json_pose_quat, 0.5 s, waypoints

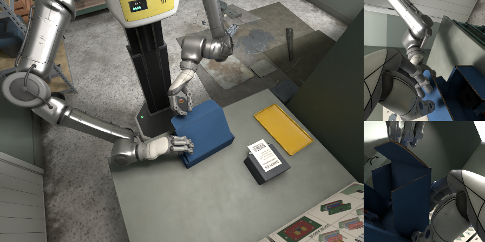R 631 -96 107, 32 72 -62, 18 60 78, 45, tips 14 20 134, 25 81 135, 7 81 135, -11 82 131. L 520 -37 188, 68 5 -74, -7 100 0, 12, tips 16 -36 134, 25 -65 136, 7 -64 135, -11 -66 131. Base. Camera 876 -201 766, -47 19 -86, 43 90 -3
{"right": {"position": [0.631, -0.096, 0.107], "rotation": [0.110, 0.154, 0.887, 0.422], "gripper": 0.045, "thumb": [0.014, 0.020, 0.134], "index": [0.025, 0.081, 0.135], "middle": [0.007, 0.081, 0.135], "ring": [-0.011, 0.082, 0.131]}, "left": {"position": [0.520, -0.037, 0.188], "rotation": [0.363, -0.034, 0.931, 0.012], "gripper": 0.012, "thumb": [0.016, -0.036, 0.134], "index": [0.025, -0.065, 0.136], "middle": [0.007, -0.064, 0.135], "ring": [-0.011, -0.066, 0.131]}, "base": [0.000, 0.000, 0.000]}

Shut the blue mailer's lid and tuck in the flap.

{"right": {"position": [0.632, -0.095, 0.100], "rotation": [0.106, 0.141, 0.884, 0.433], "gripper": 0.058, "thumb": [0.012, 0.007, 0.134], "ring": [-0.011, 0.083, 0.131]}, "left": {"position": [0.522, -0.037, 0.156], "rotation": [0.480, -0.030, 0.877, 0.015], "index": [0.025, -0.065, 0.135], "ring": [-0.011, -0.065, 0.131]}}
